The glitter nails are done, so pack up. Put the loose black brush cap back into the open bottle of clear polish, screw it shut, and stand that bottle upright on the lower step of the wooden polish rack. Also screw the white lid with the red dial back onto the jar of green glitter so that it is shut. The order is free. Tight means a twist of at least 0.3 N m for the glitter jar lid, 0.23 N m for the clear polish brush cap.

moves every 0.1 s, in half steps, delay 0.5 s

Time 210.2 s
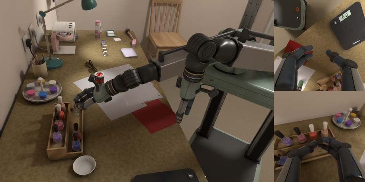C536 R453637413416555500500500600008t500488645i512513646m488512646e526601426 L548616383500600500455500411034t500526646i512475647m488475647e572560391

hold
hold
hold
hold
R500500500
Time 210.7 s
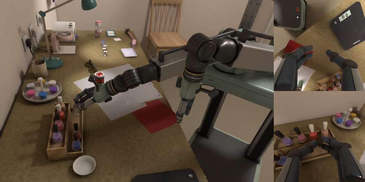C536 R453637413416555500500500600008t500488645i512513646m488512646e526601426 L548616383500600500455500411034t500526646i512475647m488475647e572560391

R494512498500500496500
R488526498500500494500
R488536498500500494500
R492538498
R498528498
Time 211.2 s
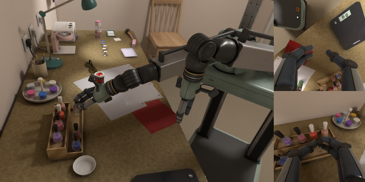C536 R453637413416555500500500600008t500488645i512513646m488512646e526601426 L548616383500600500455500411034t500526646i512475647m488475647e572560391

hold
hold
hold
hold
hold
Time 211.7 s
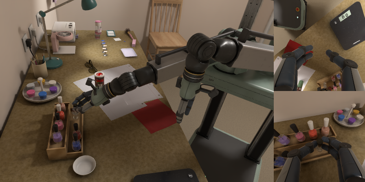C536 R451643413418557500500500600008t500488645i512513646m488512646e523604425 L548616383500600500455500411034t500526646i512475647m488475647e572560391

hold
R500500500
R500506500
R502510500
R502512500
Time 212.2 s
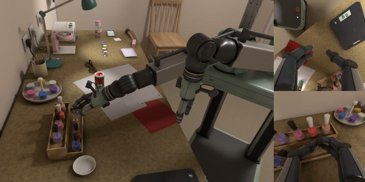C536 R451645413418557500500500600008t500488645i512513646m488512646e523606425 L548616383500600500455500411034t500526646i512475647m488475647e572560391

R502512500
R502498500
hold
R500496500
hold
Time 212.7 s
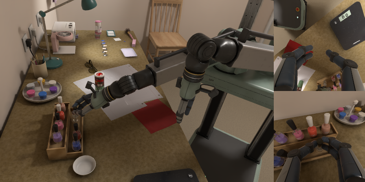C536 R451646413418557500501500600008t500488645i512513646m488512646e523607425 L548616383500600500455500411034t500526646i512475647m488475647e572560391

hold
hold
hold
hold
hold
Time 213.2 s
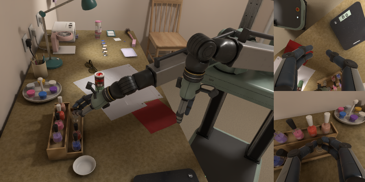C536 R451646413418557500500500600008t500488645i512513646m488512646e523607425 L548616383500600500455500411034t500526646i512475647m488475647e572560391

R502498500t500509497i500492498m500492497
Rt500502499i500498499m500498499
Rt500498500i500501500m500502500
Rt500497500i500503500m500504500
Rt500493500i500507500m500507500
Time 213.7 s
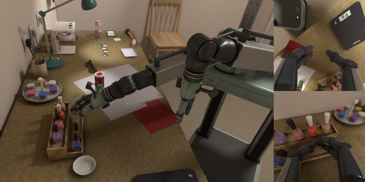C536 R451646413418557500500500600008t500488645i512513646m488512646e523607425 L548616383500600500455500411034t500526646i512475647m488475647e572560391

Rt500487500i500514500m500512500
Rt500490500i500509500m500510500
Ri500505500m500506500
hold
hold
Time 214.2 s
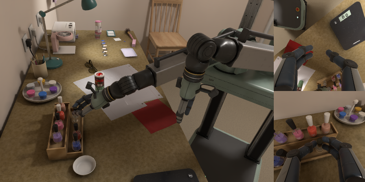C536 R451646413418557500500500600012t500485646i512515646m488514646e523607425 L548616383500600500455500411034t500526646i512475647m488475647e572560391

hold
hold
hold
hold
hold
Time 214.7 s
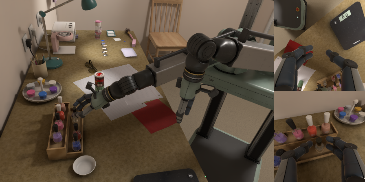C536 R451646413418557500500500600034t500474646i512525646m488525647e523607425 L548616383500600500455500411034t500526646i512475647m488475647e572560391

hold
hold
hold
hold
hold
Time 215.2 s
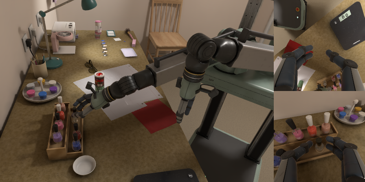C536 R451646413418557500500500600034t500474646i512525646m488525647e523607425 L548616383500600500455500411034t500526646i512475647m488475647e572560391

hold
R510482498
R522464499
R534438499
R542420500
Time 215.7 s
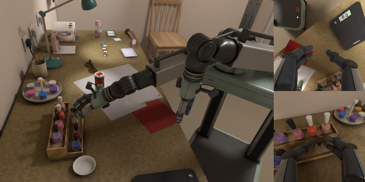C536 R451646413418557500500500600034t500474646i512525646m488525647e523607425 L548616383500600500455500411034t500526646i512475647m488475647e572560391

R538410498
R530406497
R518412499
R508422500
R504436500
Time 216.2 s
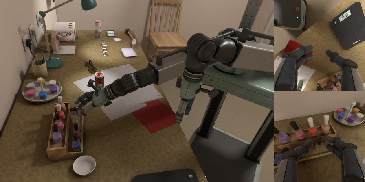C536 R454642413418557500500500600034t500474646i512525646m488525647e525603425 L548616383500600500455500411034t500526646i512475647m488475647e572560391

R500450500
R500468500
hold
hold
hold
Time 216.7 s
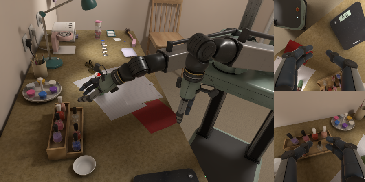C536 R459624413418557500500500600034t500474646i512525646m488525647e531589426 L548616383500600500455500411034t500526646i512475647m488475647e572560391

hold
hold
hold
hold
hold
